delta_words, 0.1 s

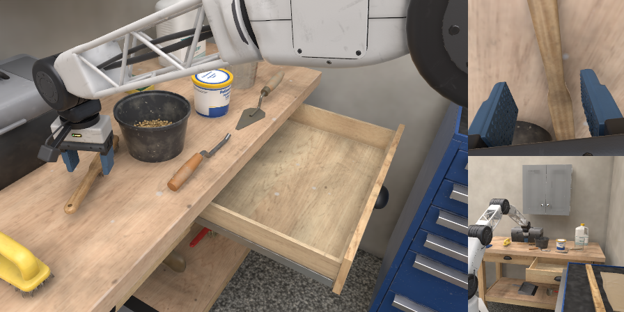R -269 486 606, 0 100 0, -100 0 6, 62. Camera 1437, 3 60 80, 100 -5 0

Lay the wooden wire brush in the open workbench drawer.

R left 3 down 5 away 34 cw 1
